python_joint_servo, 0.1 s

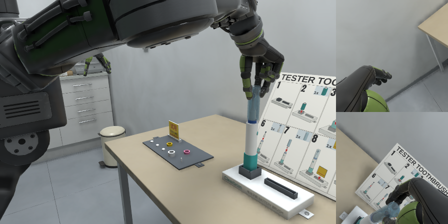R joints 126 72 -118 108 -96 59 -147, 499 -338 249, 1 3 -100, 99 11 2, 20, tips 15 28 124, 23 64 125, 5 63 125, -10 42 56, -22 42 51. L joints 51 114 -47 118 99 -53 12, 355 469 252, 0 0 -100, -100 0 0, 96, tips 15 12 123, 21 -106 124, 4 -106 125, -13 -107 122, -28 -104 102. Torso joints 425. Base. Camera 17 -721 379, 50 82 -28, 84 -53 -5
right.servo_j([2.193, 1.254, -2.055, 1.881, -1.679, 1.030, -2.573])
right.gripper.move(0.020)
right.move_thumb(0.015, 0.028, 0.124)
right.move_index(0.023, 0.064, 0.125)
right.move_middle(0.005, 0.063, 0.125)
right.move_ring(-0.010, 0.042, 0.056)
right.move_little(-0.022, 0.042, 0.051)
left.servo_j([0.892, 1.991, -0.814, 2.062, 1.729, -0.920, 0.214])
left.gripper.move(0.096)
left.move_thumb(0.015, 0.012, 0.123)
left.move_index(0.021, -0.106, 0.124)
left.move_middle(0.004, -0.106, 0.125)
left.move_ring(-0.013, -0.107, 0.122)
left.move_little(-0.028, -0.104, 0.102)
torso.move(0.425)
base.move(0.000, 0.000, 0.000)

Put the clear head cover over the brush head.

right.servo_j([2.233, 1.225, -2.109, 1.923, -1.784, 1.076, -2.331])
right.gripper.move(0.006)
right.move_thumb(0.017, 0.046, 0.118)
right.move_index(0.023, 0.055, 0.123)
right.move_middle(0.006, 0.056, 0.121)
right.move_ring(-0.010, 0.043, 0.056)
right.move_little(-0.021, 0.041, 0.051)
left.servo_j([0.892, 1.991, -0.813, 2.062, 1.729, -0.921, 0.214])
